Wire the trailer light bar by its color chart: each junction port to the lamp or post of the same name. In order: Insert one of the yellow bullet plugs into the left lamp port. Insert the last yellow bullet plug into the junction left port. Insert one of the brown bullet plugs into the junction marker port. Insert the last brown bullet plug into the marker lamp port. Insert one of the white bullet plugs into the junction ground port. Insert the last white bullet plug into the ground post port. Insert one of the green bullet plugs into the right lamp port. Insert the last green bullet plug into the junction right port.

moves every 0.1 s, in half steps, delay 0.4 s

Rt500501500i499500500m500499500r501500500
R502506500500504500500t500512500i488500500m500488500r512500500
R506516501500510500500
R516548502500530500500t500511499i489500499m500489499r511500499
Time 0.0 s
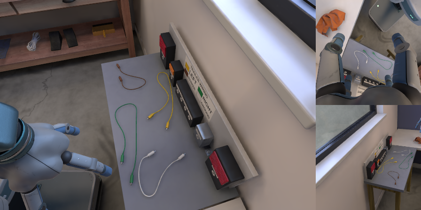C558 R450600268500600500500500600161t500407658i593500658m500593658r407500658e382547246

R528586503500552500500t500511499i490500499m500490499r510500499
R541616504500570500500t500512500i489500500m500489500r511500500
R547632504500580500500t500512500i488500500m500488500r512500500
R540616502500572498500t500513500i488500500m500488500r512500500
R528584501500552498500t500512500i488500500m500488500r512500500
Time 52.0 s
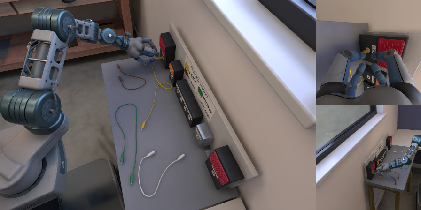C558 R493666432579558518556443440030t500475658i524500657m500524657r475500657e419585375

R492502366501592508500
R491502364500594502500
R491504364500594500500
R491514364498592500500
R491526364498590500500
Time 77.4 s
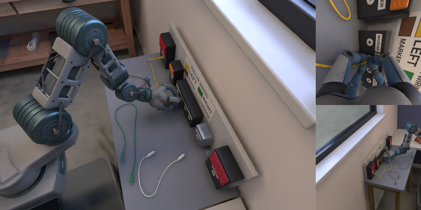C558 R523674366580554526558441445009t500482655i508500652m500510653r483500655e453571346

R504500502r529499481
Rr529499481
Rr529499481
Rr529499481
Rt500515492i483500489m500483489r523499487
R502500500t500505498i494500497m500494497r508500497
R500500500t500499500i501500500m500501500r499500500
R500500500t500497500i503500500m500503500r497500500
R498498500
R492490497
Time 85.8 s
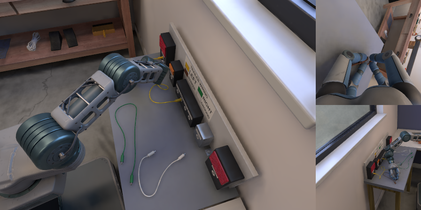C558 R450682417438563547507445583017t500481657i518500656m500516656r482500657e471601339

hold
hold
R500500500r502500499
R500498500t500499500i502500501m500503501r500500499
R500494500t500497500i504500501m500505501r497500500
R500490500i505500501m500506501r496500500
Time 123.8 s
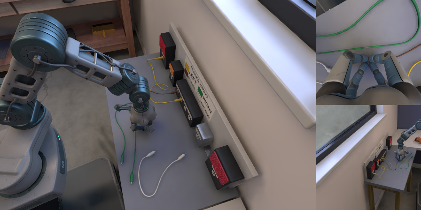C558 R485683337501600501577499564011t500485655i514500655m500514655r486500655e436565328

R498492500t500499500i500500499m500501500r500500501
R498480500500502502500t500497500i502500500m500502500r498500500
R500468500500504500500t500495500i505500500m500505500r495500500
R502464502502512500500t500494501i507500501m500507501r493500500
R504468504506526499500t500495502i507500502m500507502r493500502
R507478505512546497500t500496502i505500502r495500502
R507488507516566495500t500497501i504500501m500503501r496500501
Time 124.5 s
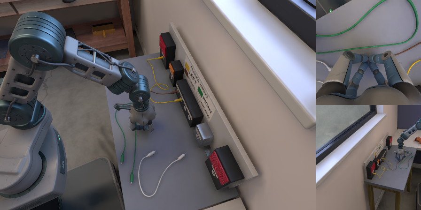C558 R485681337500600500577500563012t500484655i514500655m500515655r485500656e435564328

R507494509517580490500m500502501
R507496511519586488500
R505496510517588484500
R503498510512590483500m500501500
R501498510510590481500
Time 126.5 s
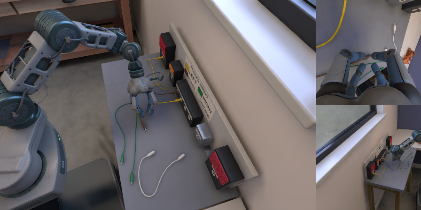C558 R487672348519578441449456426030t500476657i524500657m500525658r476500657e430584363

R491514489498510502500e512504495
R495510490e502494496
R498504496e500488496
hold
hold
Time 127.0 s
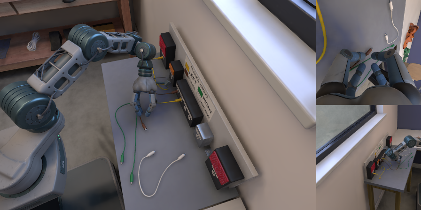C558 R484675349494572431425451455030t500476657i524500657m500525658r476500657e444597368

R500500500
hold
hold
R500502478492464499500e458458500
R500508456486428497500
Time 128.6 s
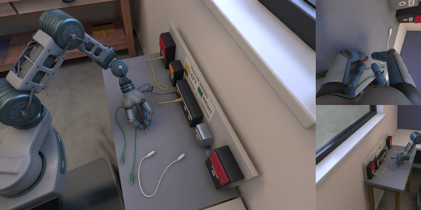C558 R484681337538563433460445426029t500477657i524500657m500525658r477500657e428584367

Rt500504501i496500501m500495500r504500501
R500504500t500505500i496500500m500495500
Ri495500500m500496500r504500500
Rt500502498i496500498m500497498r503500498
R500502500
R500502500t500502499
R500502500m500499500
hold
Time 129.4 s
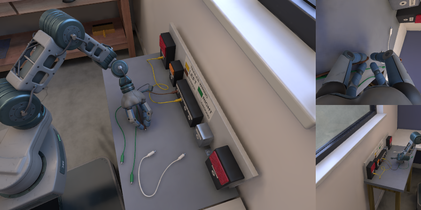C558 R484682337538563432460445426020t500481658i520500658m500519658r480500658e428584367

R502502496500506500500
R503502492500514500500
R506502479500528500500
R507502465500542500500
R504502453500546500500
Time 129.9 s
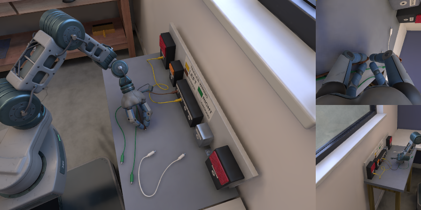C558 R484682337538563432460445426017t500481657i517500656m500517656r481500657e428584367

R499502448498542500500
R498502454498530500500
R497502468500518500500
R496496482
R495488490
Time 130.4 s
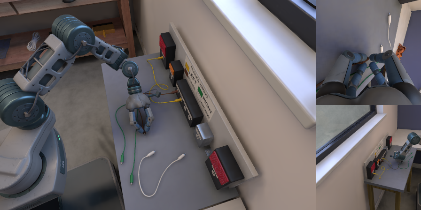C558 R485682331518563425442446440016t500482657i517500656m500517656r481500656e437588365

R491486493500502500500
R483490492500504500500
R475496490498504500500
R467498489498504500500
R471500493500504500500
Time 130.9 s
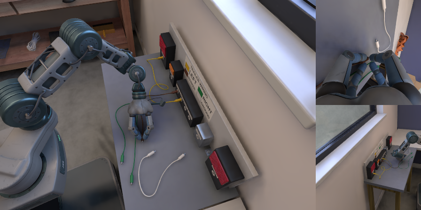C558 R483681324507563423433445449017t500481657i517500656m500517656r481500657e442588361

R483504494
R494506497
R498504498
R500502500
hold
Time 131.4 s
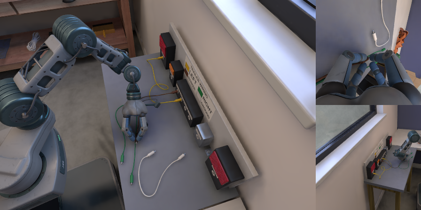C558 R477680321504563422431445452017t500481657i517500656m500517656r481500657e438585361

R500502500
hold
hold
hold
Rt500502499r503500499
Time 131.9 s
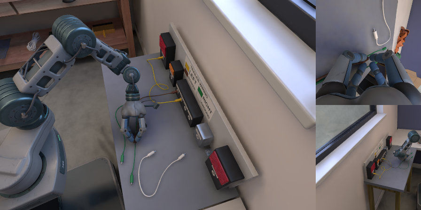C558 R476681321504563422431445452017t500481657i517500656m500517656r481500657e438585361

Rt500501499i501500500m500501500r502500499
Rt500498500i504500501m500504501r499500500
Rt500495500i506500501m500507501r496500500
Rt500495501i506500502m500507501r495500501
Rt500496501i504500501r495500501
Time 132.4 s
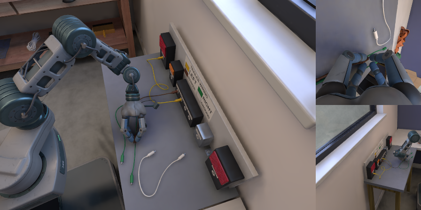C558 R476681321504563422431445452017t500481657i517500656m500517656r481500657e438585361

Rt500498500r498500500
R500502500496500500500r499500500
R500502500492500501500
R502504502490500499500
R502506504490500499500
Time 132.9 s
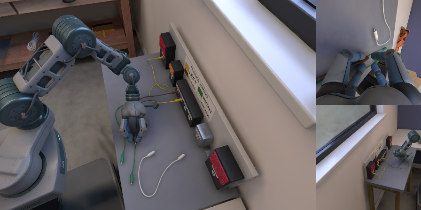C558 R476681321504563422431445452030t500476658i524500657m500524657r476500657e438585361

R500506502492500501500
R500504500496500500500t500499501r499500501
R500504500
Rr498500501
Rt500498501r497500501
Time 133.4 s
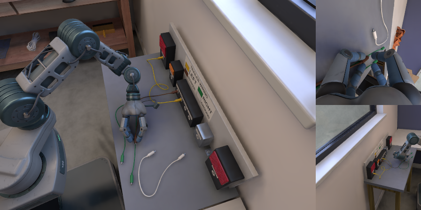C558 R476681321504557418431442457029t500476657i524500658m500525657r477500657e439590364

Rt500497501
R500504498500498500500t500503501i495500500m500495500r503500501
R500504500500496500500
R500504500500494502500t500504501i495500500m500495500r503500501
R500504498t500499500i495500500m500495500r498500500
R500504498500496500500t500501500i498500500m500497500r501500500
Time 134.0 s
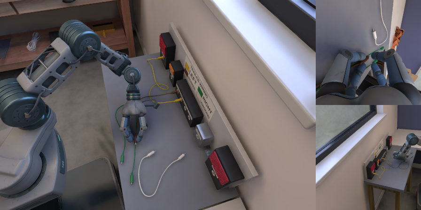C558 R476681321504556417431442457029t500477657i524500658m500525657r477500657e440591365

Rt500506498i493500497m500494497r508500497
Rt500510495i487500493m500488493r515500493
R502504498t500514493i483500490m500483490r520500490
R502500500m500487492
R500494500t500512494i491500494m500490494
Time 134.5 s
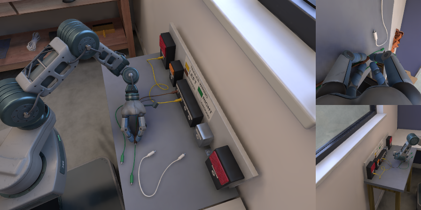C558 R476682322507556418433442454019t500480658i518500658m500518657r480500657e438591365

R503486508500494500500t500510495i494500496m500493496r516500492
R506472522498484500500t500506497i499500499m500499499r510500495
R510462543498468500500t500505498i501500501m500501501r507500497
R516456569498450498500
R521456592498432498500
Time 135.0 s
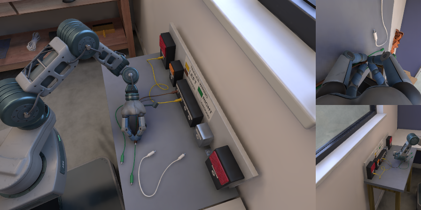C558 R476681322508556418433442454009t500482657i509500653m500510653r482500657e438590365

R526464608498420498500t500506497i498500499m500498499r510500496
R529476614498416498500t500508497i496500498m500496498r512500495
R531488614498414496500t500509496i494500497m500494497r514500494
R531496614498414496500t500510495i493500496m500493496r515500492
R531500614498412496500t500511494i492500495m500491495r517500491
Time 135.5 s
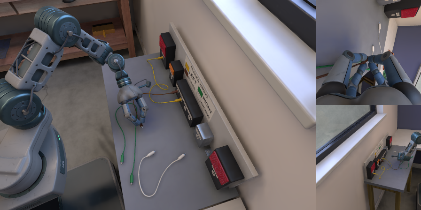C558 R482671339543555428459441431012t500481657i512500654m500512654r481500657e425583369

R532502611500414496500t500512494i490500494m500490494r519500490
R534502603502418498500
R535502591502428498500
R539500571502446498500
R543500550502464500500
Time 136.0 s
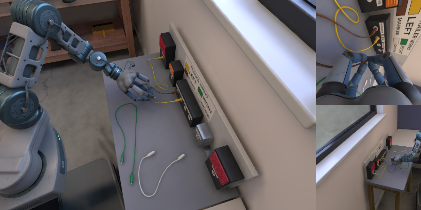C558 R491668372583552480519439423009t500482657i510500653m500510653r482500657e412576370

R547500532502480500500
R546500518
R537502511t500510495i494500496m500493496r516500491
R525500506t500508496i495500497m500495497r514500493
R512500501t500505498i501500500m500501500r508500496
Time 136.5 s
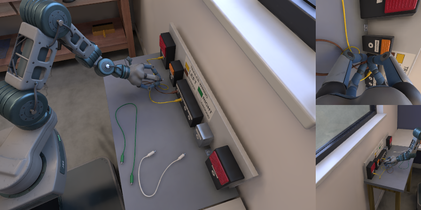C558 R501668393583550523553439441009t500482657i509500653m500510653r482500657e422573365

R504500500
Rt500505498
hold
hold
hold
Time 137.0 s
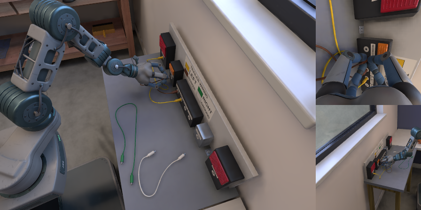C558 R508668395583550524554439442011t500482657i511500654m500512654r481500657e429573364

R501510508498500504500
R501518516497502506500
R504522520497504506500
R504520522499504508500
R506514518
R509508509
R511502505
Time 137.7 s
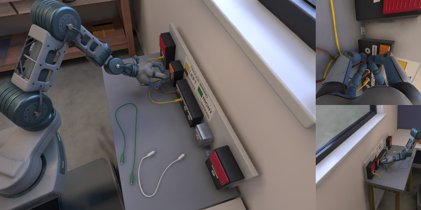C558 R508670397582552523555440442012t500482657i511500654m500512654r481500657e429574364

R510500503
R508500501
hold
R506500501i498500499m500498499r510501495
Rt500507497i496500498m500496498r512501494
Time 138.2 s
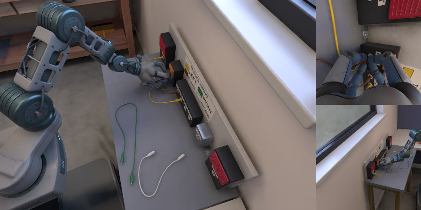C558 R510674401581555522556441442012t500482657i511500654m500512654r481500657e431577366

R506500501500500500500t500509496i495500497m500494497r514501493
Rt500510495i493500496m500493496r515501492
Rt500511494i492500495m500491495r517501491
Rt500512494i490500495m500490495r519501490
Rt500514493i487500493m500487493r523501488
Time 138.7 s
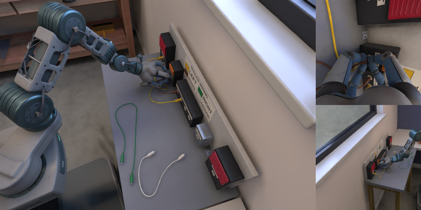C558 R511674401580555522556441442012t500482657i511500653m500512654r481500657e431578366

Rt500520488i479500485m500479485r531501479
Rt500521488i478500484m500477484r532501478
Rr532501478
R506500499
R508500501
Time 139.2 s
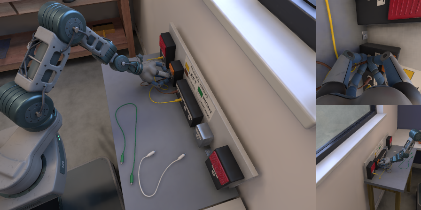C558 R511674401580556522556441442009t500482657i509500653m500510653r482500656e432578366

R512498501
R512498501
R514498503
hold
R510500501
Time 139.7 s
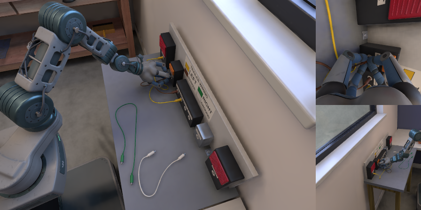C558 R511674401580556522557441442007t500483656i508500652m500509653r483500656e432578366

hold
R504500500
hold
hold
R502500498t500511495i489500493m500488493r517500491
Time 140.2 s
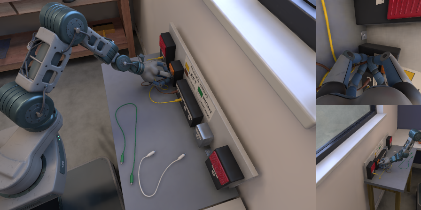C558 R513674402580556522557441442007t500483656i508500652m500509653r483500656e433578365

R500498498t500500501i500500499m500500499r499500500
Rt500498500i502500500m500502500r498500500
R498498498t500496500i504500500m500504500r497500500
R491492495t500497499r498500499
R483480494
R477464488
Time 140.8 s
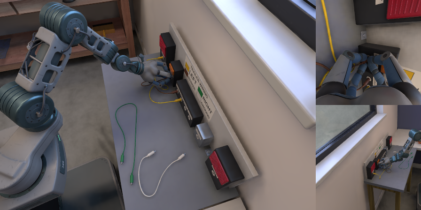C558 R513674402580555522556441442011t500481657i510500653m500511653r480500657e433578365

R470456479500498502500i504500501m500504501r499500500
R468460455498496502500t500499501i508500503m500507503r499500501
R469470431498492502500t500498501i509500504m500508503r498500501
R473484404498488504500i507500503m500506503r498500501
R478494390499486506500i505500502m500504502
